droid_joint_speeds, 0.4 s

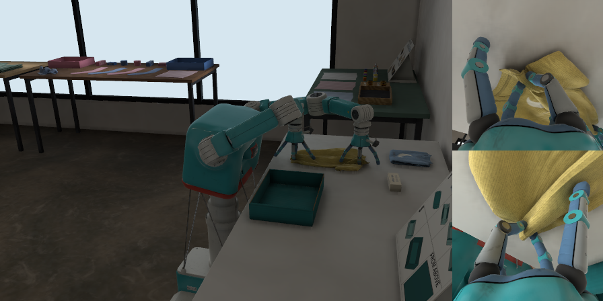R joints 131 20 -89 98 -61 72 7, 323 78 22, 0 -1 -100, 3 -100 1, 3, tips 0 -9 122, 84 0 118, 0 7 123, -85 0 117. L joints 108 30 -78 56 -79 93 -40, 602 88 24, 1 0 -100, 3 -100 0, 1, tips 0 5 123, 75 0 122, 0 -9 123, -75 0 122. Torso joints 221. Base. Camera 699 -1791 781, -33 88 -35, 94 34 -4

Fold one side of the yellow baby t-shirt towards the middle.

[0.12, 0.12, 0.18, -0.08, 0.16, 0.27, -0.20, 1.00, 0.000, 0.000, 0.000, 0.000, 0.000, 0.000, 0.000, 0.000, 0.000, 0.000, 0.000, 0.000, 0.12, 0.22, 0.09, 0.19, 0.04, 0.04, 0.16, 1.00, 0.000, 0.000, 0.000, 0.000, 0.000, 0.000, 0.000, 0.000, 0.000, 0.000, 0.000, 0.000, 0.000, 0.000, 0.000, 0.000]
